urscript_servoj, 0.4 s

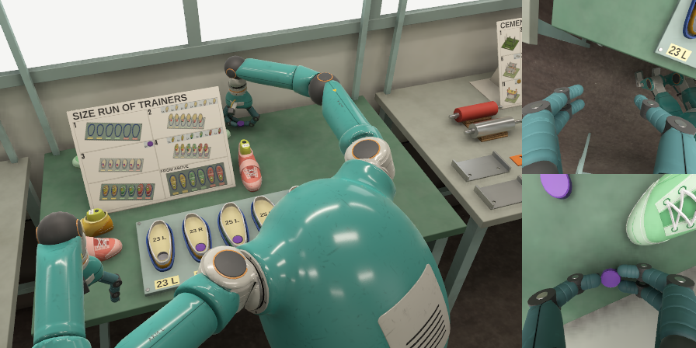R joints 109 61 -75 58 89 -88 -9, 667 -341 12, 3 -7 -100, 86 50 -1, 20, tips 0 -19 129, 12 19 130, -12 19 130. L joints 129 131 -81 132 -67 99 -73, 304 418 147, 1 0 -100, -24 -97 0, 72, tips 0 45 146, 12 -44 147, -12 -44 146. Torso joints 348. Base. Camera -346 556 1015, 53 -51 -67, -71 -70 -2
servoj([1.8976, 1.0700, -1.3011, 1.0075, 1.5593, -1.5323, -0.1583]) # right
rq_move(214) # right
set_thumb([0.000, -0.019, 0.129]) # right
set_index([0.012, 0.019, 0.130]) # right
set_middle([-0.012, 0.019, 0.130]) # right
servoj([2.2550, 2.2913, -1.4084, 2.3091, -1.1715, 1.7291, -1.2761]) # left
rq_move(110) # left
set_thumb([0.000, 0.045, 0.146]) # left
set_index([0.012, -0.044, 0.147]) # left
set_middle([-0.012, -0.044, 0.146]) # left
set_torso([0.348])
set_base([0.000, 0.000, 0.0000])

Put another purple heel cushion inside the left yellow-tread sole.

servoj([1.9765, 1.2537, -1.2850, 1.3786, 1.6446, -1.6636, 0.1354]) # right
rq_move(219) # right
set_thumb([0.000, -0.017, 0.128]) # right
set_index([0.012, 0.018, 0.130]) # right
set_middle([-0.012, 0.017, 0.129]) # right
servoj([2.2522, 2.2911, -1.4137, 2.3108, -1.1752, 1.7238, -1.2767]) # left
rq_move(108) # left
set_index([0.012, -0.045, 0.147]) # left
set_torso([0.349])
set_base([0.000, 0.000, -0.0001])
